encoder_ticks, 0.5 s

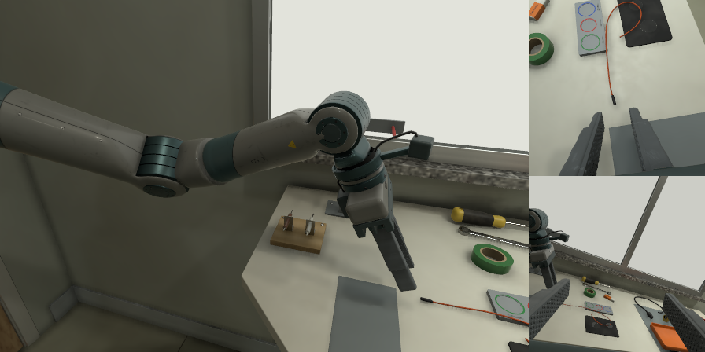R joints -2 36 48 128 -88 69 -38, 508 -449 287, 87 49 -7, 49 -83 25, 128. L joints 56 -1 -49 79 -141 87 8, 724 -127 56, 33 -35 -88, -72 -69 0, 36. Torso joints 661. Camera 364 -347 407, 41 79 -46, 89 -46 0
2031,2452,2594,3510,1044,2831,1619,128,2689,2042,1495,2950,447,3042,2140,36,661

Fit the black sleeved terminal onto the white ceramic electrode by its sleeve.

2031,2452,2594,3509,1045,2831,1618,128,2697,2037,1494,2929,453,3044,2132,36,661
